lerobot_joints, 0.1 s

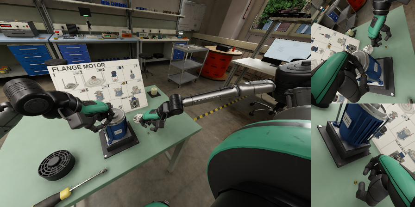R joints -32 106 15 130 63 -29 34, 418 -232 46, -3 2 -100, 87 50 -2, 9, tips 17 30 107, 18 64 108, 6 43 74, -10 40 66, -22 39 59. L joints 63 25 -52 115 60 -83 9, 437 -44 163, 1 0 -100, -47 88 -1, 0, tips 17 -35 106, 19 -56 107, 7 -45 64, -10 -42 58, -22 -41 52. Torso joints 230. Base. Head -33 32. Camera 136 -49 491, 62 -47 -63, -55 -83 8
{"right_j1.pos": -31.5, "right_j2.pos": 105.8, "right_j3.pos": 15.3, "right_j4.pos": 129.7, "right_j5.pos": 63.2, "right_j6.pos": -29.3, "right_j7.pos": 34.1, "right_grip.pos": 9, "right_thumb_x.pos": 17.4, "right_thumb_y.pos": 30.0, "right_thumb_z.pos": 106.7, "right_index_x.pos": 17.8, "right_index_y.pos": 64.1, "right_index_z.pos": 108.2, "right_middle_x.pos": 6.2, "right_middle_y.pos": 43.4, "right_middle_z.pos": 73.9, "right_ring_x.pos": -9.9, "right_ring_y.pos": 40.1, "right_ring_z.pos": 65.9, "right_little_x.pos": -21.7, "right_little_y.pos": 39.4, "right_little_z.pos": 59.4, "left_j1.pos": 63.2, "left_j2.pos": 25.2, "left_j3.pos": -52.2, "left_j4.pos": 114.5, "left_j5.pos": 60.0, "left_j6.pos": -82.9, "left_j7.pos": 9.0, "left_grip.pos": 0, "left_thumb_x.pos": 17.4, "left_thumb_y.pos": -35.0, "left_thumb_z.pos": 105.9, "left_index_x.pos": 19.1, "left_index_y.pos": -55.7, "left_index_z.pos": 107.3, "left_middle_x.pos": 6.7, "left_middle_y.pos": -44.7, "left_middle_z.pos": 64.2, "left_ring_x.pos": -10.4, "left_ring_y.pos": -41.7, "left_ring_z.pos": 57.7, "left_little_x.pos": -21.9, "left_little_y.pos": -41.5, "left_little_z.pos": 52.1, "t1.pos": 229.6, "forward.pos": 0.0, "left.pos": 0.0, "turn_left.pos": 0.0, "pan.pos": -33.4, "tilt.pos": 32.4}

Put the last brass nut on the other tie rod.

{"right_j1.pos": -38.4, "right_j2.pos": 106.3, "right_j3.pos": 19.2, "right_j4.pos": 129.3, "right_j5.pos": 52.2, "right_j6.pos": -29.2, "right_j7.pos": 44.3, "right_grip.pos": 9, "right_thumb_x.pos": 17.5, "right_thumb_y.pos": 29.8, "right_thumb_z.pos": 106.8, "right_index_x.pos": 17.8, "right_index_y.pos": 64.0, "right_index_z.pos": 108.2, "right_middle_x.pos": 6.2, "right_middle_y.pos": 43.6, "right_middle_z.pos": 73.4, "right_ring_x.pos": -9.9, "right_ring_y.pos": 40.1, "right_ring_z.pos": 66.0, "right_little_x.pos": -21.5, "right_little_y.pos": 39.4, "right_little_z.pos": 59.5, "left_j1.pos": 63.0, "left_j2.pos": 25.2, "left_j3.pos": -52.2, "left_j4.pos": 114.5, "left_j5.pos": 60.0, "left_j6.pos": -82.8, "left_j7.pos": 8.9, "left_grip.pos": 0, "left_thumb_x.pos": 17.2, "left_thumb_y.pos": -38.1, "left_thumb_z.pos": 104.9, "left_index_x.pos": 19.6, "left_index_y.pos": -52.1, "left_index_z.pos": 105.8, "left_middle_x.pos": 6.7, "left_middle_y.pos": -44.8, "left_middle_z.pos": 64.2, "left_ring_x.pos": -10.6, "left_ring_y.pos": -41.9, "left_ring_z.pos": 57.6, "left_little_x.pos": -21.5, "left_little_y.pos": -41.5, "left_little_z.pos": 52.0, "t1.pos": 229.4, "forward.pos": 0.1, "left.pos": 0.0, "turn_left.pos": 0.0, "pan.pos": -33.4, "tilt.pos": 32.4}
